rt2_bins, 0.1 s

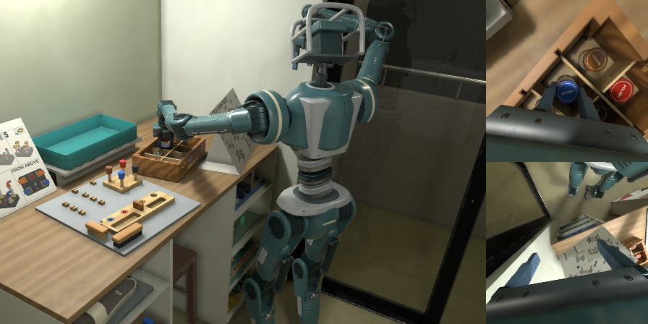R 329 -172 472, 0 1 -100, -34 94 1, 110. L 635 312 58, 20 -6 -98, -32 -95 -1, 39. Base. Camera -1042 1043 869, 74 -51 -43, -54 -84 7

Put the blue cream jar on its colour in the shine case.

0 128 128 128 128 128 128 0 128 128 126 128 128 128 187 128 128 128
